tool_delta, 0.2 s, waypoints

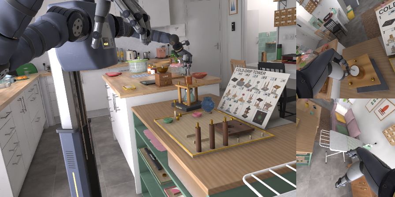R -60 -3 524, 0 100 0, 97 0 -25, 96, tips 15 -12 123, 21 106 124, 4 106 125, -13 107 122, -28 104 102. L 257 212 1654, 0 100 0, -78 1 -63, 3, tips 16 -33 124, 16 -57 125, 6 -46 63, -10 -43 56, -22 -42 51. Base. Camera 496, -2 24 97, 100 9 0

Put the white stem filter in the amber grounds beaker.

L499501520500500501497t501490497i502510496m500501501r500501500l500500500 B500500500
